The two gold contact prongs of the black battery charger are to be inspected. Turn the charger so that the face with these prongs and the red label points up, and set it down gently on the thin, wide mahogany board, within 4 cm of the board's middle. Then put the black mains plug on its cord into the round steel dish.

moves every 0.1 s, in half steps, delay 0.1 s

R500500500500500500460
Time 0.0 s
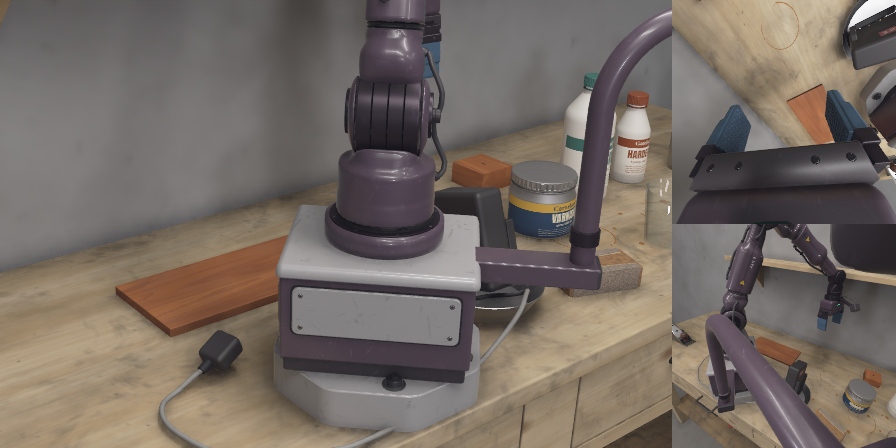C524 R527597611507599507530504405094e518513541

R506504492497500503460
R516510483493498506460
R531520467487496514476
R545530451478494520500
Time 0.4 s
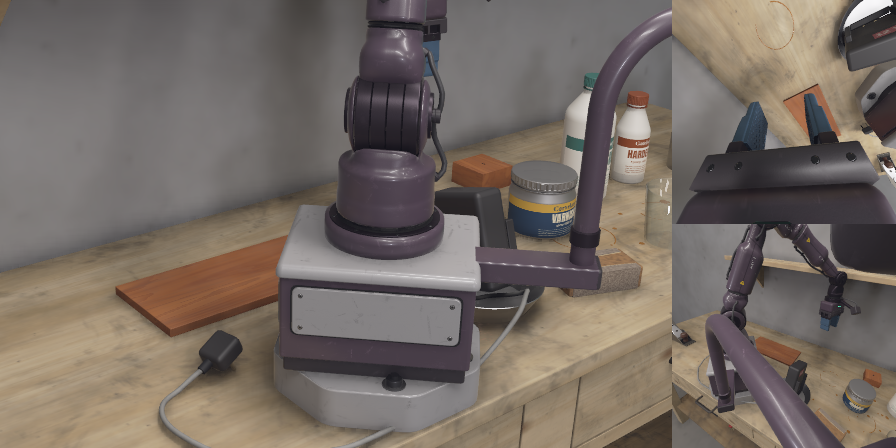C524 R530599608504600504531502405042e519513541

R557536440475494523500
R562536436474492525500
R562536434472492526500
R562536434472492526500
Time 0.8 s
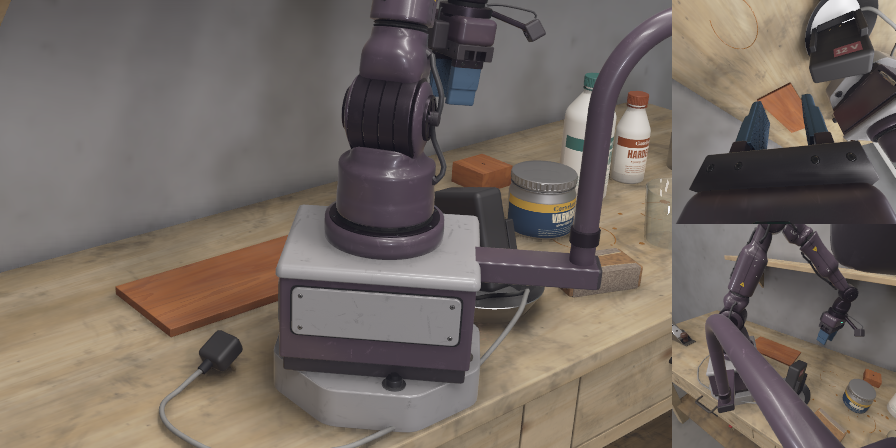C524 R543607594484597482537489408042e527516546

R562538434472492526500
R562540434471492524500
R558548437471492524500
R550560439474492525500
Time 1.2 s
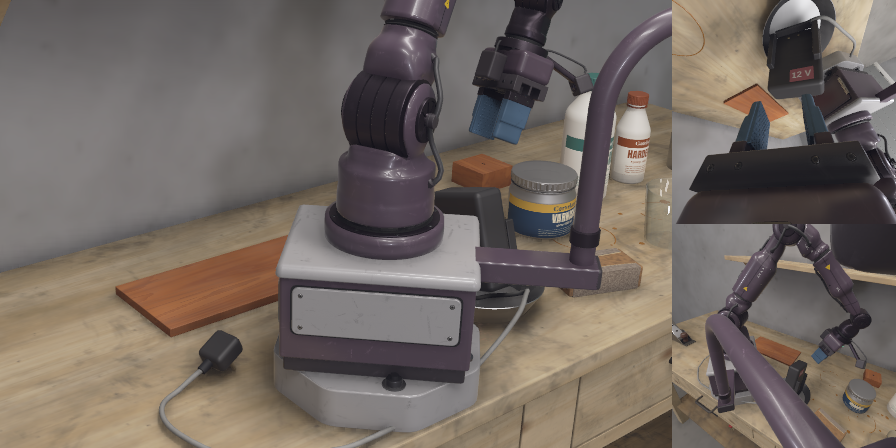C524 R555614581470588464545479413042e536521551

R540570446475494523500
R529578453476494521500
R518570466480494518500
R509552477487496512500
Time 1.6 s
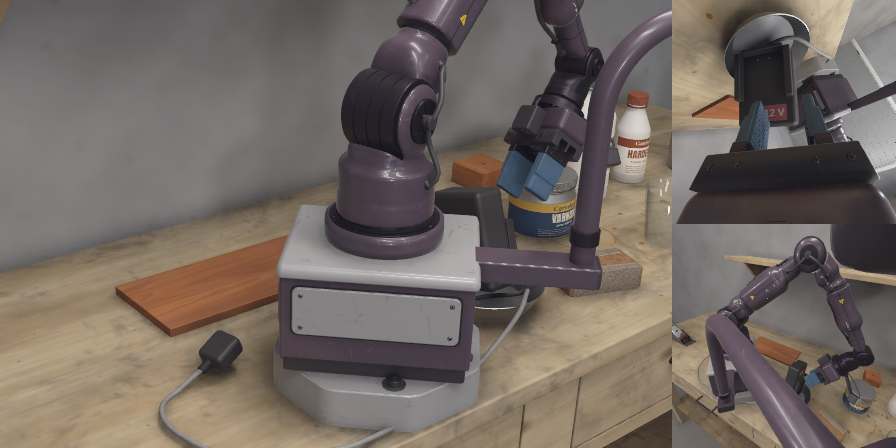C524 R563630570458574447553473420042e549533561

R503530489493498506500
hold
R500502500
hold
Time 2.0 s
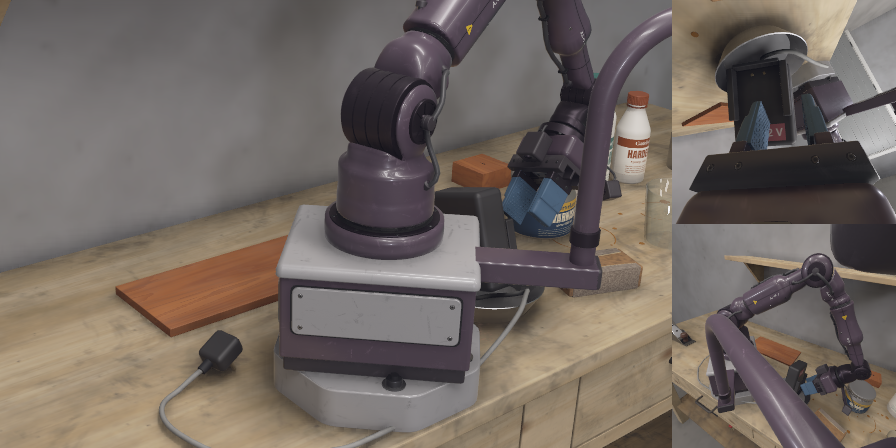C524 R563635568455569443555471422042e554541564

hold
R497506497
R494514491498500499500
R492522484496502499500
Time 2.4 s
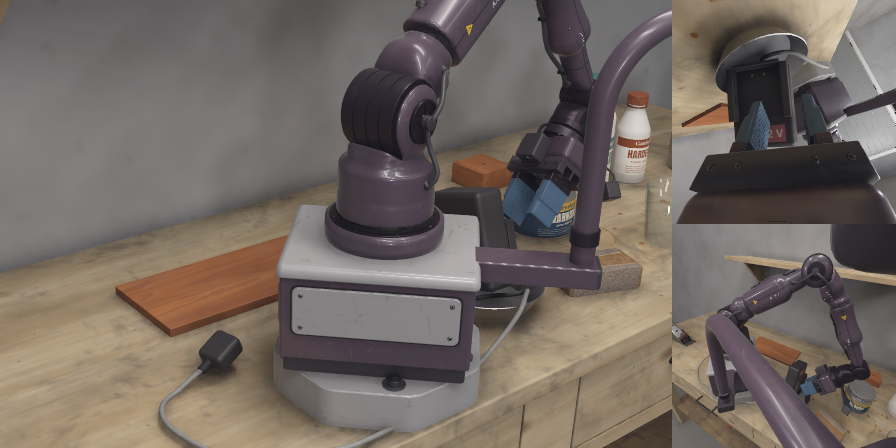C524 R563636568456569443555471422042e554541564

R490530478
R491532480498502501500
R492524486e503514510
R496514491
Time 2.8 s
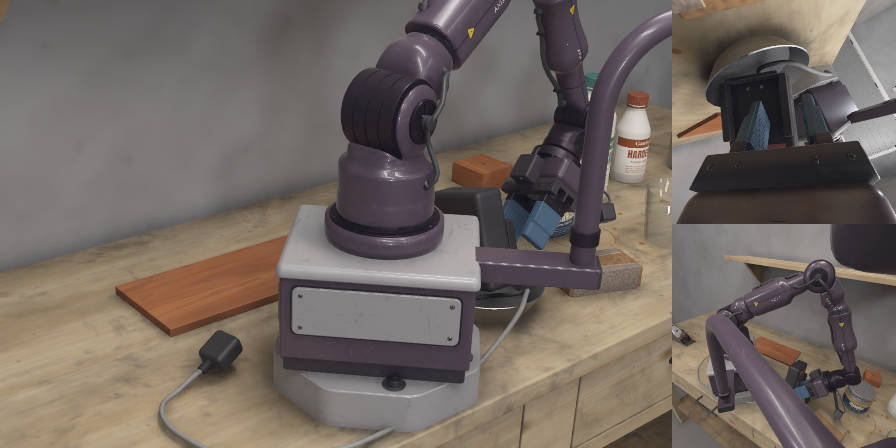C524 R561642564455568442554469422042e555544566

hold
hold
R500500500500500500460
R500500500500500500460
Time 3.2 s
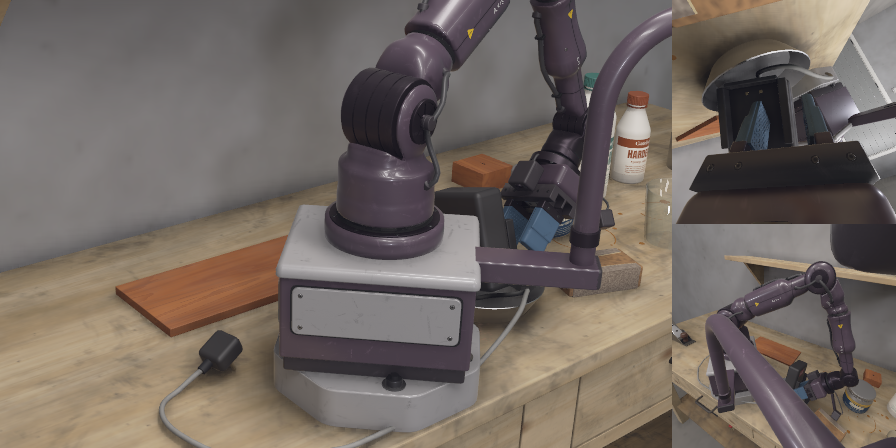C524 R561643563455568442554469422042e555545566

R500500500500500500466
hold
R501500502
hold
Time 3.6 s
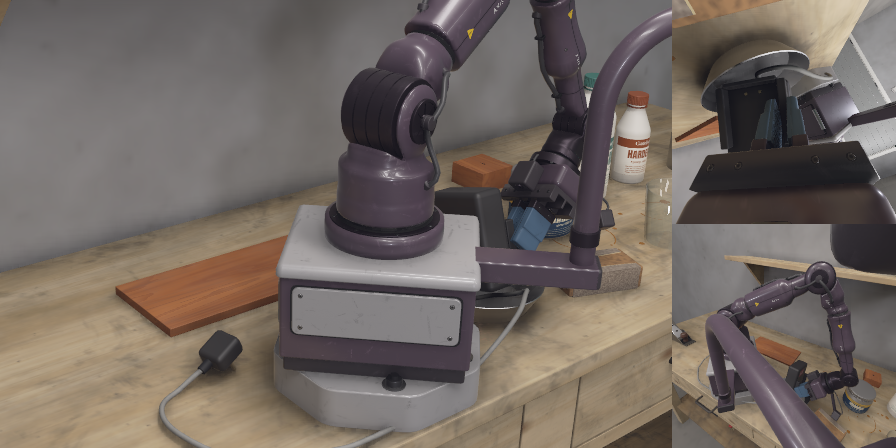C524 R561643563455568442554469422011e555545566

hold
R501484502503500497500
R501464504507500494500
R501438504510498491500
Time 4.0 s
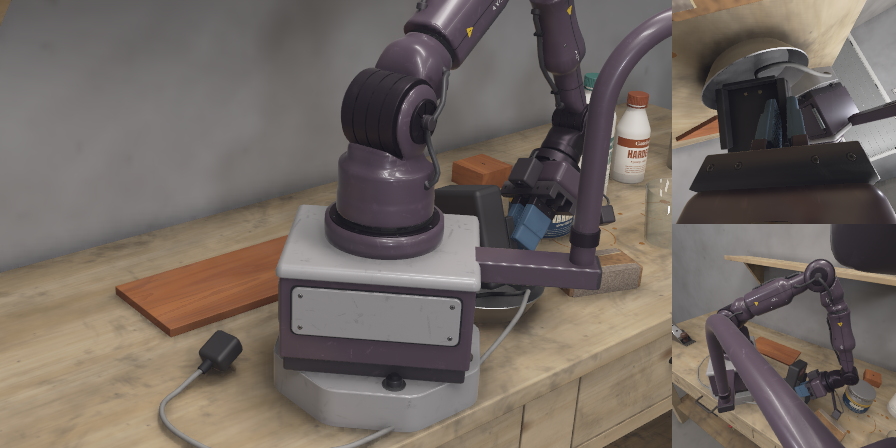C524 R561641563457570443554469422011e555544566

R498420507514496490500
R483420513517494485500
R463434518520494482500
R440456522524494479500
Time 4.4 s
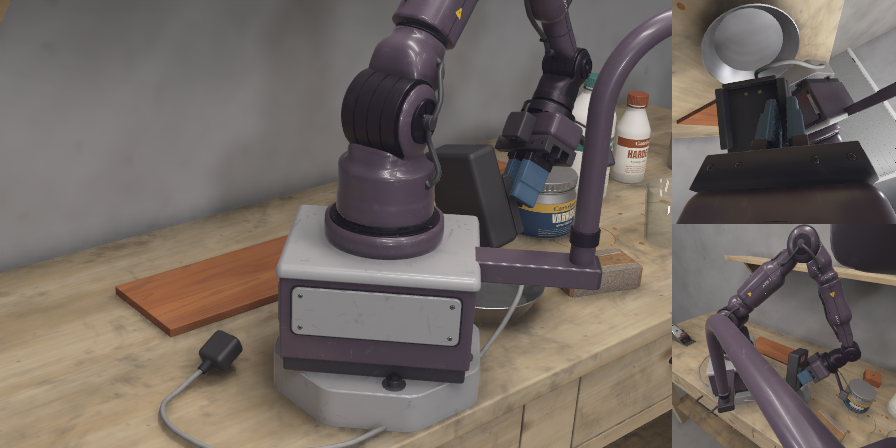C524 R558626565467580450553472420011e546529557

R424474526525494477500
R416486528525492477500
R415492530527492476500
R416496526527492476500
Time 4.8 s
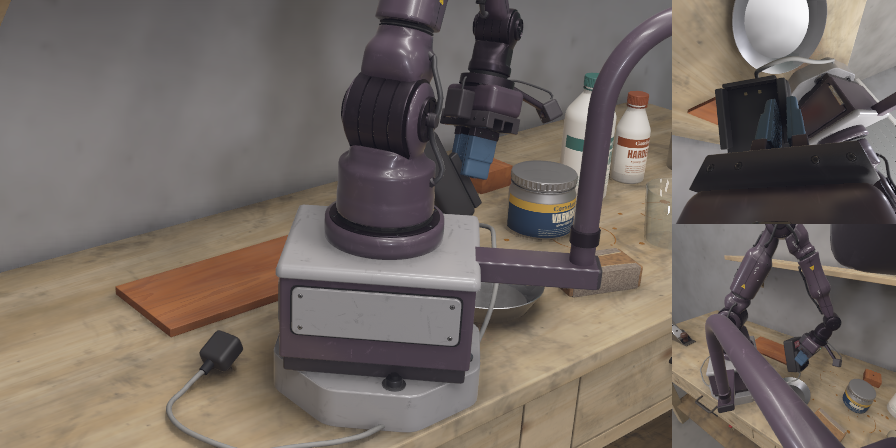C524 R542622570486593465552477418011e531517548

R419498521526494479500
R423500516526494479500
R429504512527492476500
R432508507527492476500
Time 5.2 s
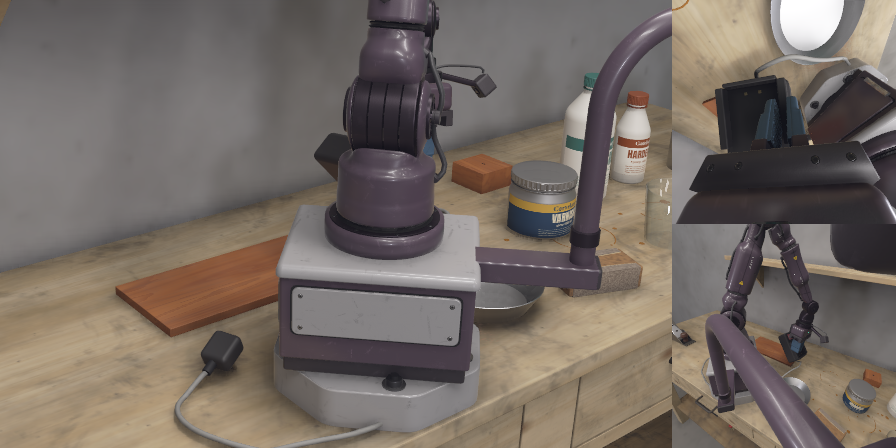C524 R525622575506599484553484417011e520513540

R433510503525494477500
R434512501525494477500
R437516496527494476500
R440520491527494478500e434510509
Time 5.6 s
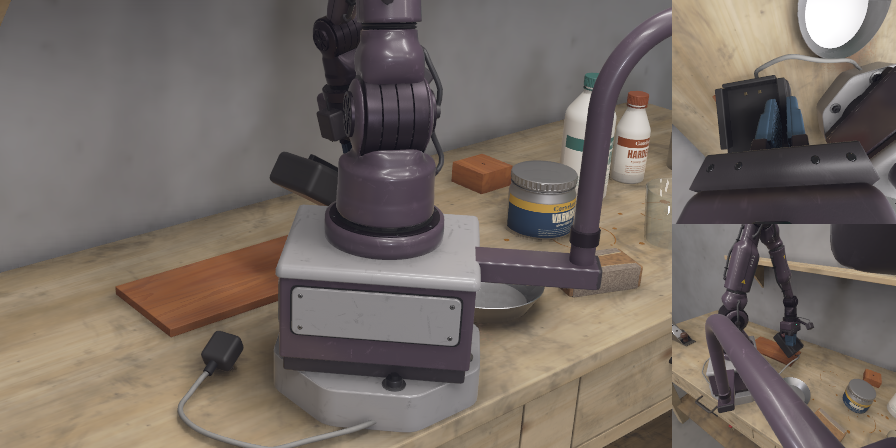C524 R511625575526597504555489417011e511512538

R442520490526492479500
R442520490525492477500
R441520488527494476500
R441522486527494476500e421538521
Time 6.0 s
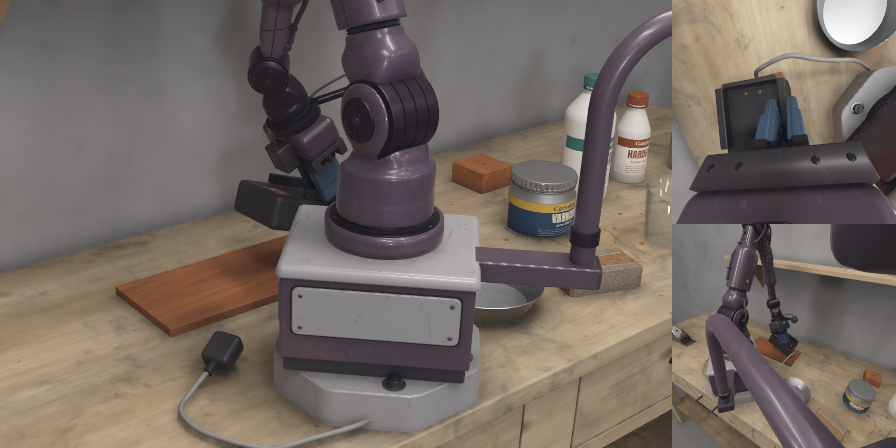C524 R499630573542588524559494419011e495515541

R441526486527494478500e427548529
R438536485523494484500e427558536
R442542484517494487500e431566536
R455538485512496491500e449558534
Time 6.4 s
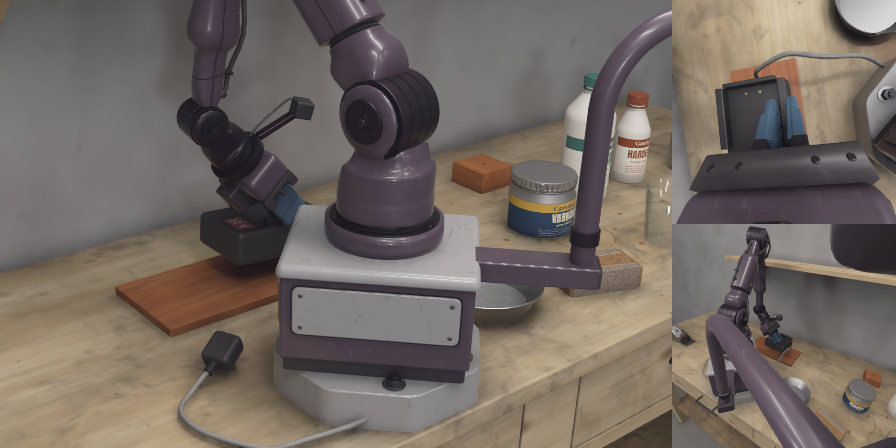C524 R486637570553574541562499421011e478526546

R468528490507498494500e470544526
R484514496e488522516
R496502499
hold
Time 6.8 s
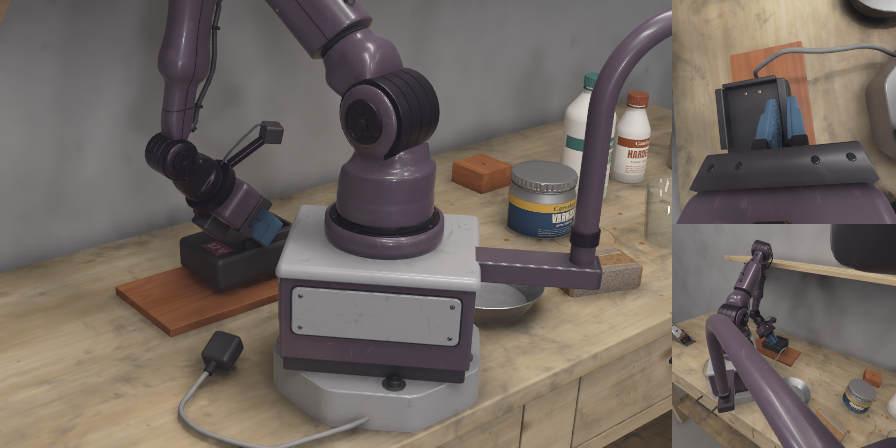C524 R481642568556570544563499422011e470535552

R499498498502500501500
hold
R500498500
hold
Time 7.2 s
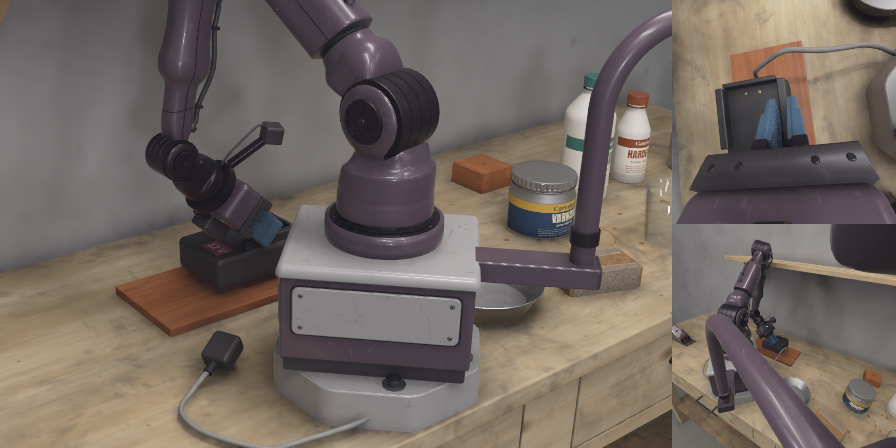C524 R481642568556570545563500422011e470535552

hold
R498500501
R498504501e499508511
R498508501e500512515
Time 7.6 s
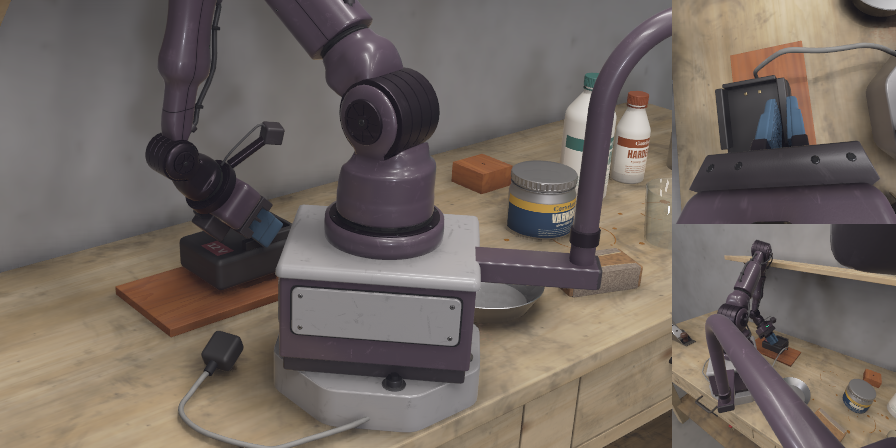C524 R481643568556570545563500422011e470536553

R500510500e500514515
R500510500e500512515
hold
R500498500500500500500
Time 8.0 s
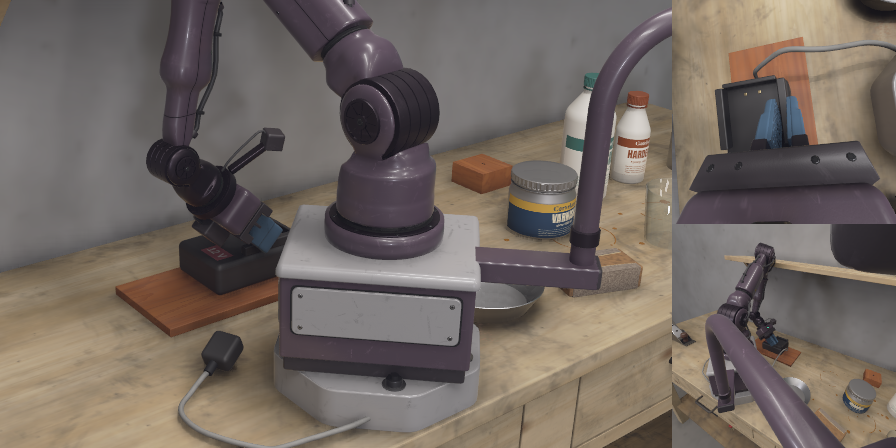C524 R481645568555570545563501422011e471538555

hold
hold
R499498498
hold
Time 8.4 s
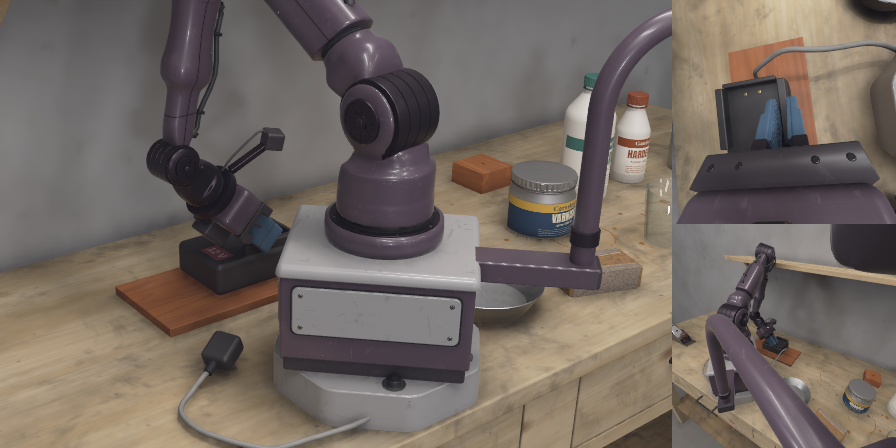C524 R481644569555570545563500422011e471538556

R500498500502500499500
R500500500499500498519
hold
hold
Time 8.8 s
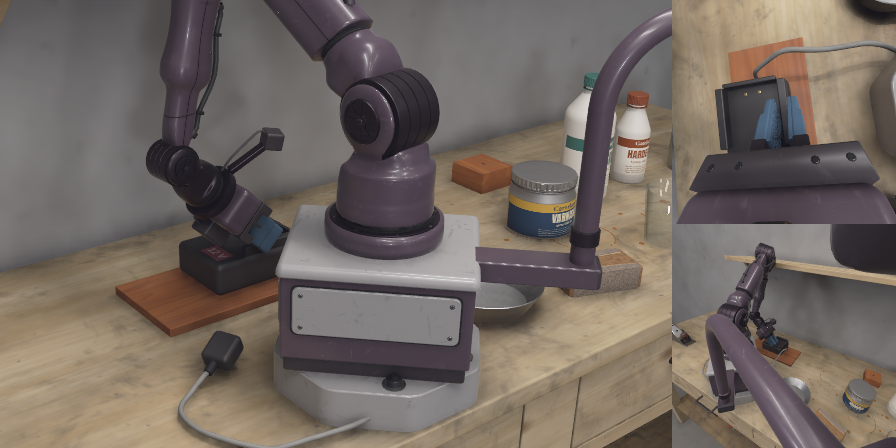C524 R481644568556570545563500422023e471538556

hold
R500498500
R499486498498498501500
R498472494493496504526
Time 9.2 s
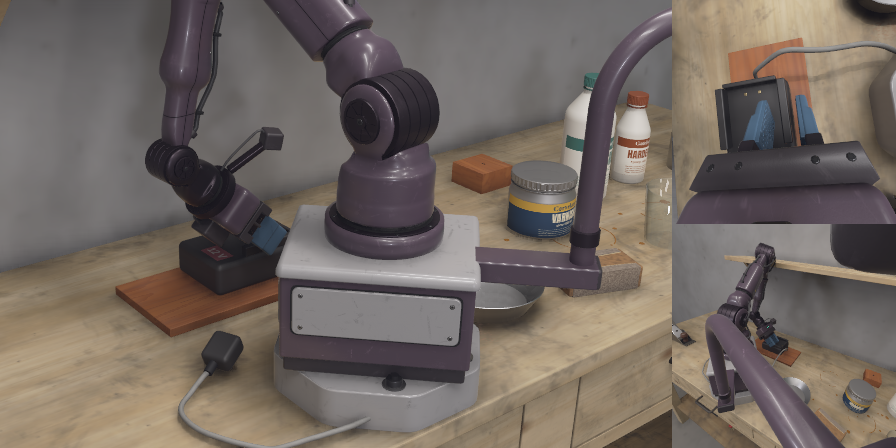C524 R481644568556570545563499422030e471538556

R493462481486494508500
R487460466478490510500
R481474451474488511500
R478490440470486512500
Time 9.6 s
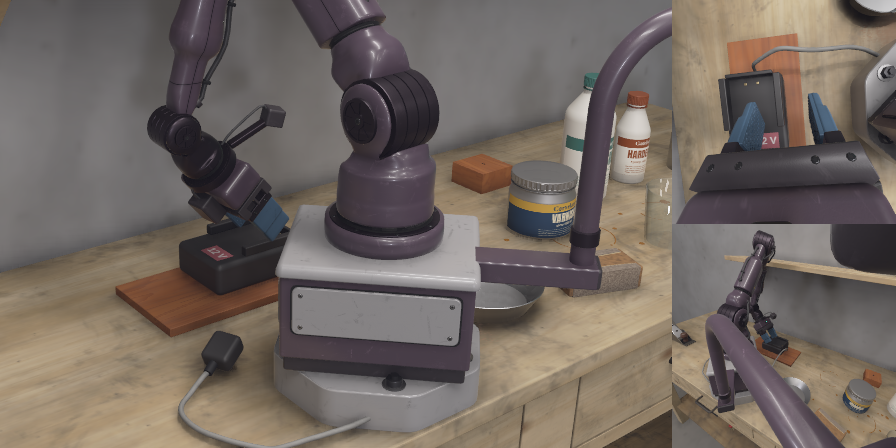C524 R479636563549578539568494427056e478529552

R477500434470486512500
R476502432471486514500
R478504429471486514500
R480508429469486514500
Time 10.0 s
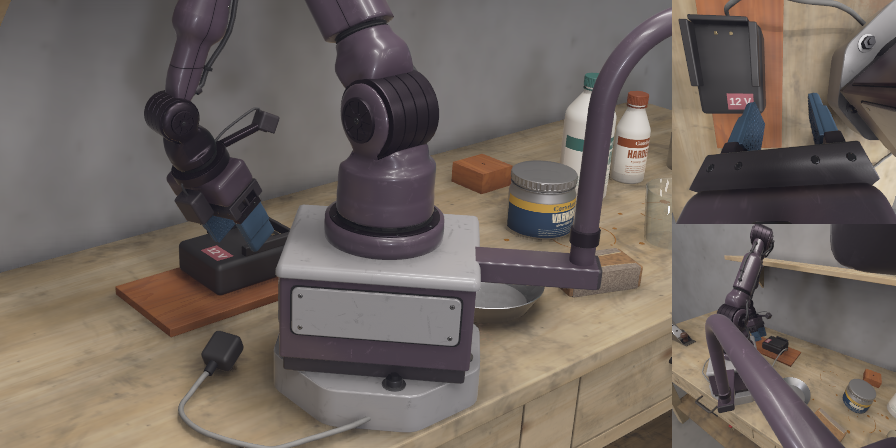C524 R473636547536590523577485438056e484524549

R481512428469486514500
R483516426469486514500
R485520425470486512500
R487524425470486512500
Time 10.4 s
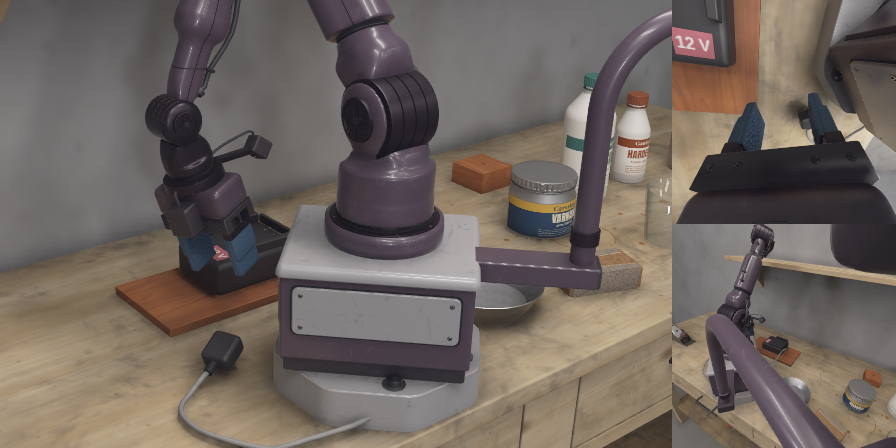C524 R470639533526596508584481449056e484524549

R490528428470488512500
R496532435472488511500
R501532454480492509500
R503528472487496505500
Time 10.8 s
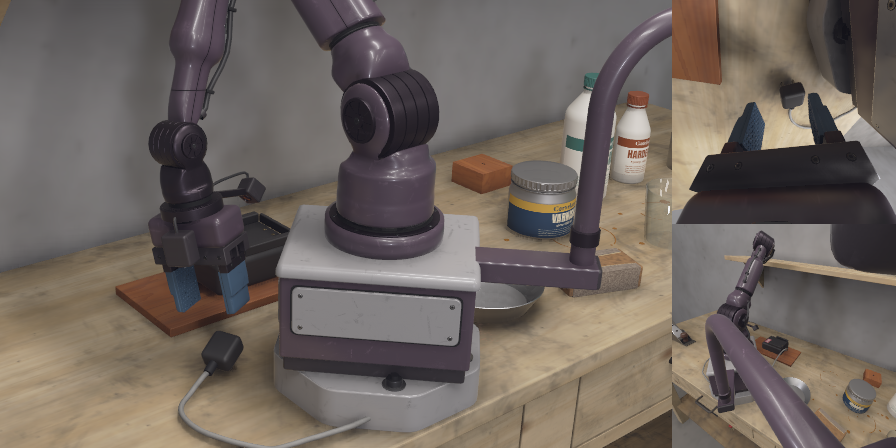C524 R468645519518598490590479461056e478529552

R503518487495498503500
hold
hold
hold
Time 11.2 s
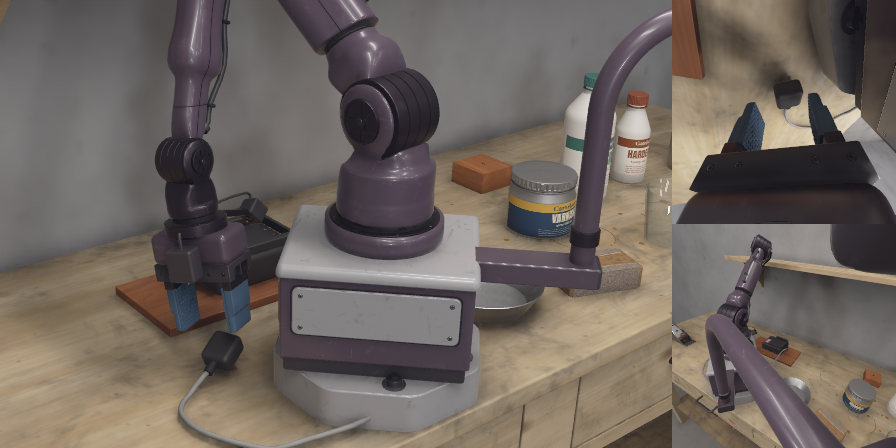C524 R468648516516598487591480463056e473532551

R502508499496500501500
R506518498492500502500
R509530496488502503500e478526510
R511538493488502503500e471532508
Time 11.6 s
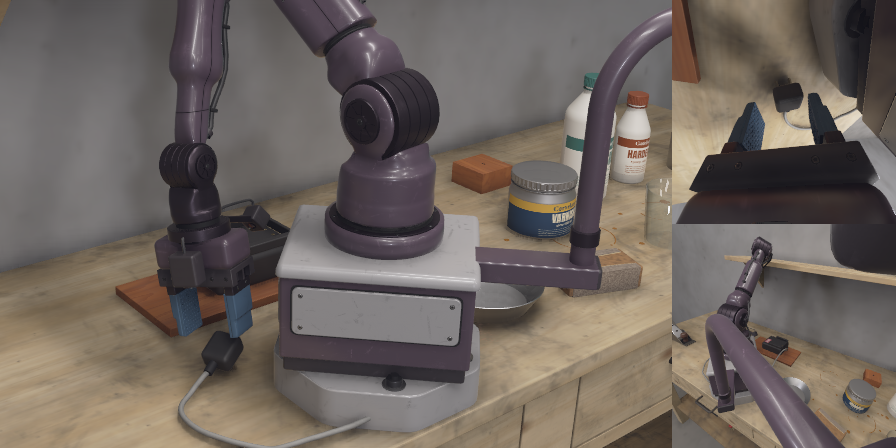C524 R469651516515597483591480464056e472533552

R509534494492500502500e468528498
R507524494496500501500e474518488
R505512497e485508489
hold
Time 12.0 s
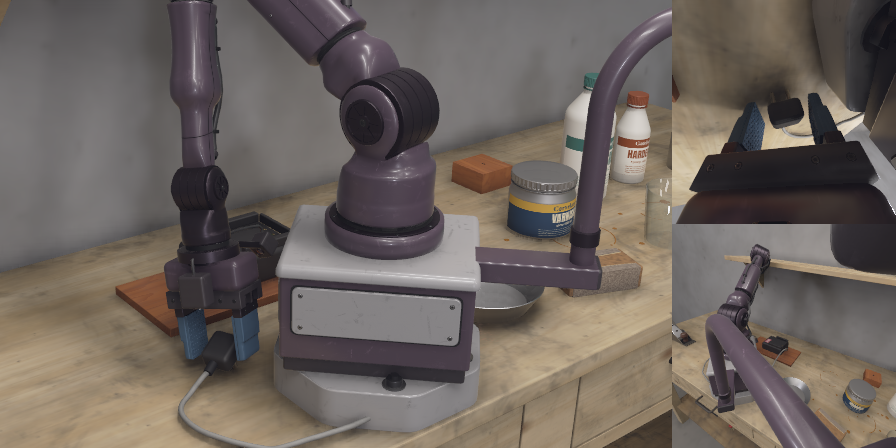C524 R471657515514596478591479464056e466539552

R500500500
R498500501500500500460
R500500500500500500460
R500500500500500500460
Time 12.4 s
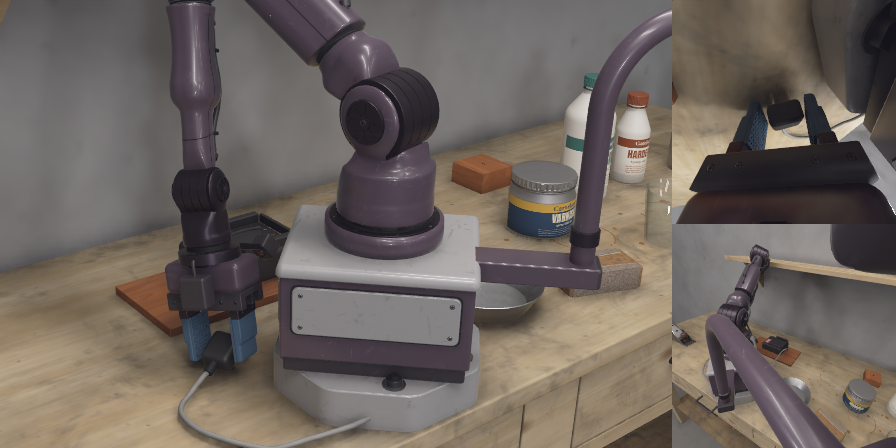C524 R471657515514596478591479464036e465540551

R500500500500500500490
R500500500500500500490
R500500500500500500490
hold
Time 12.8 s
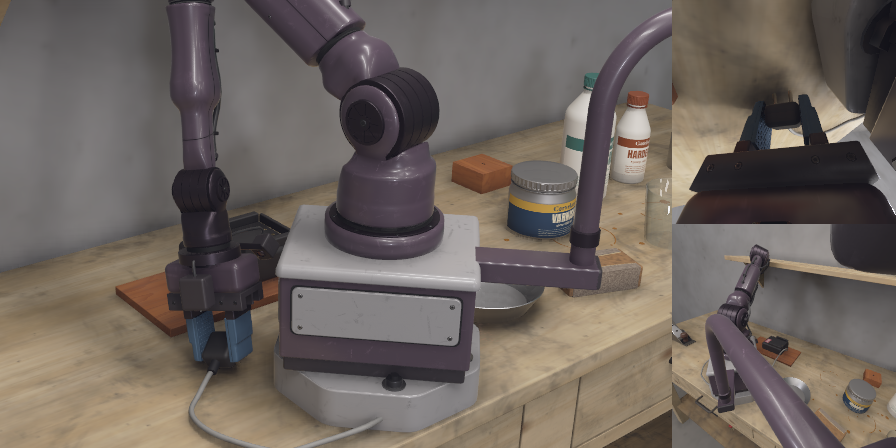C524 R471657515514596478591479464036e465540551

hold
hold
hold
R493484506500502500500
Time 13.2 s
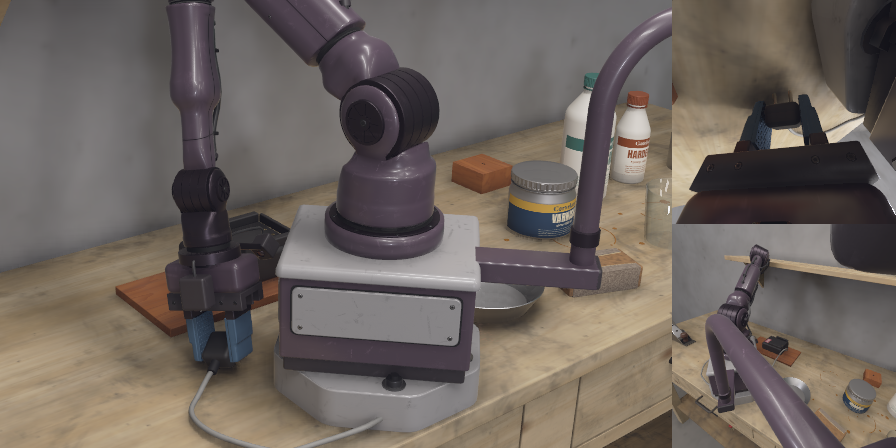C524 R471657515514596478591479464036e465540551

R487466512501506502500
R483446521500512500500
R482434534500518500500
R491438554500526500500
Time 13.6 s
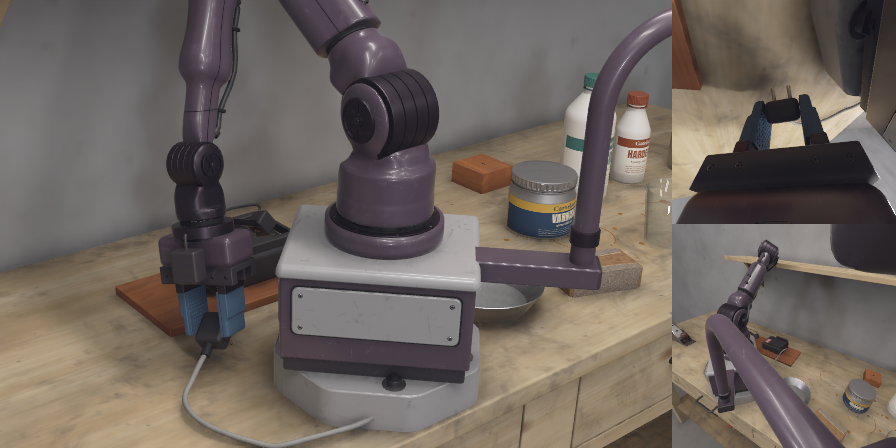C524 R468649518512597477589479458037e475536558

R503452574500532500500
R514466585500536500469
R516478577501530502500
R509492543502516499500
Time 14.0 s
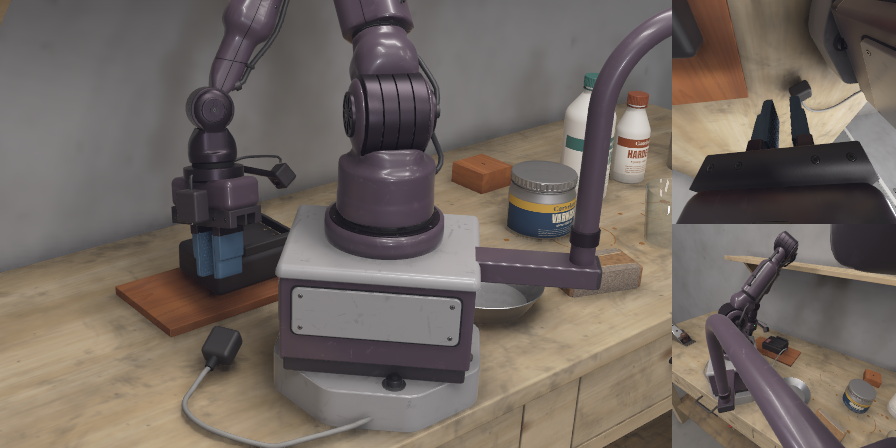C524 R469639533506597475577480439007e500529566

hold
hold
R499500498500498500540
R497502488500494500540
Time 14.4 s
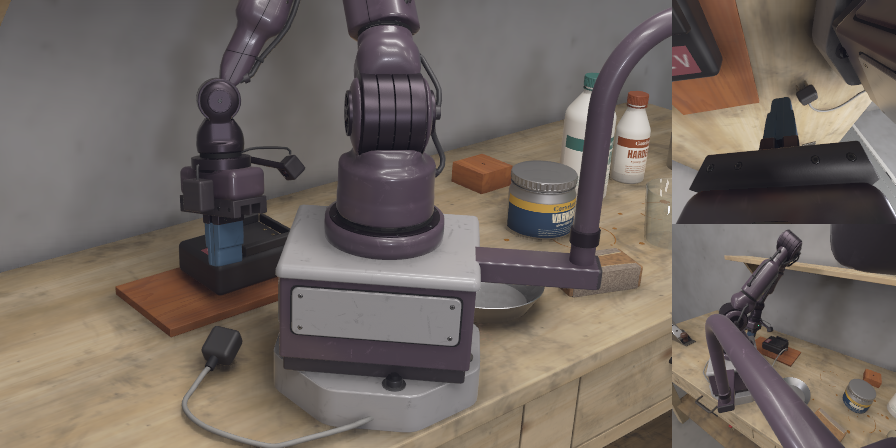C524 R470638537505597476574480436000e505529566

R493506475500486500540
R489514457502476499530
R488520445502468501500
R494528444501466502500
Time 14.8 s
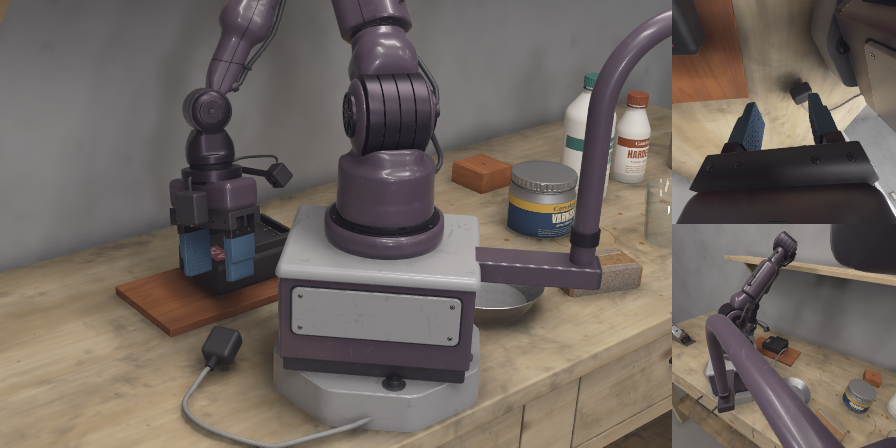C524 R468641530508597477582480446056e498529565

R498532451500468500500
R501528463502474499500
R502520477502482499500
R501510489500492500500
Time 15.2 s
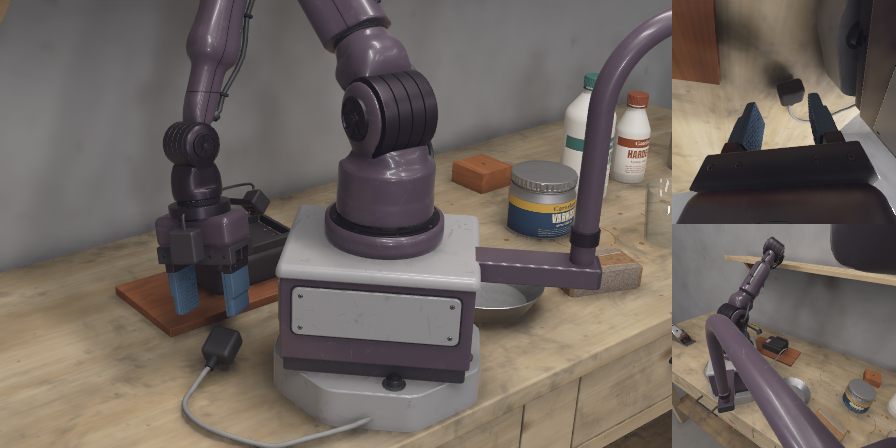C524 R468647521513597481592481465056e482533561

hold
R500500500
hold
R500502500
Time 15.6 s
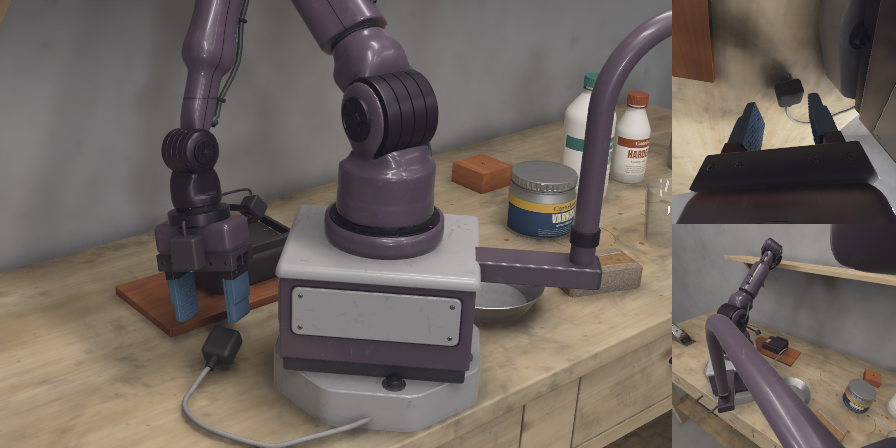C524 R468647520513597481592481467056e480534560

R501512498
R507524494
R510536491501500502500
R512542489e441522462
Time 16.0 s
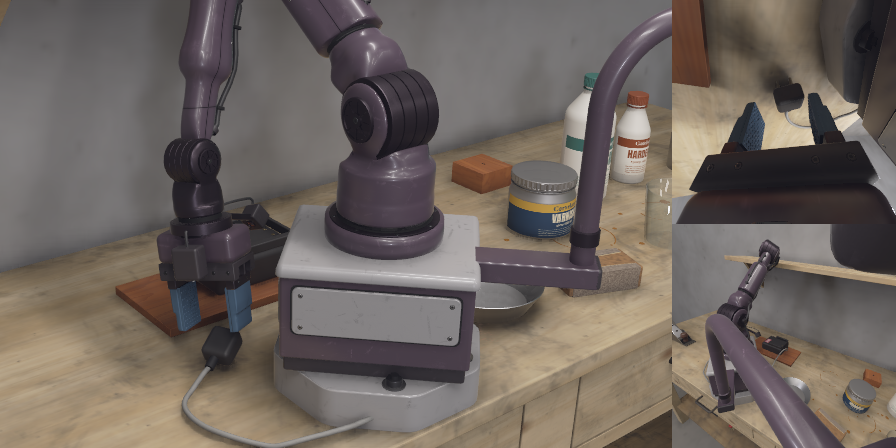C524 R469651519513597481592481467056e476535558

R510538489e452526475
R507528494502500499500e469526492
R503514497e485514498
hold
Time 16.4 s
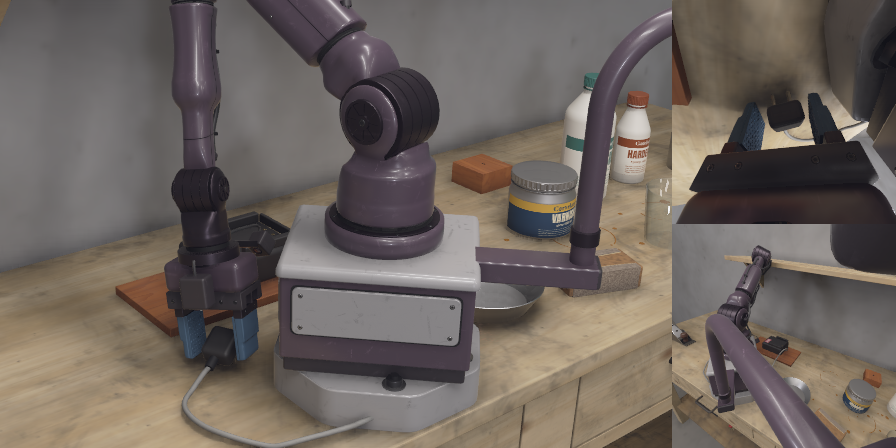C524 R471658517513597481592482467056e466540553

hold
R500500500500500500460
R500500500500500500460
R500500500500500500460
